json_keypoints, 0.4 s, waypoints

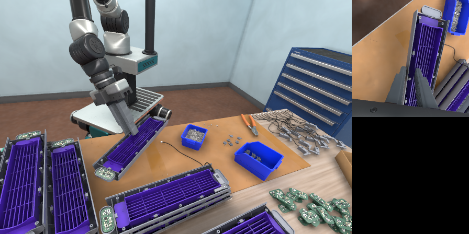R 464 400 87, 0 49 -87, 0 87 49, 20. Camera 840 688 468, -78 -28 -56, -40 91 10
{"arm": {"points": [463.3, 340.7, 190.8, 463.5, 382.7, 76.6, 463.6, 417.4, 96.4]}}

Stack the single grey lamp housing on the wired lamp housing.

{"arm": {"points": [479.3, 399.8, 260.7, 488.0, 440.9, 146.7, 494.8, 472.7, 164.8]}}
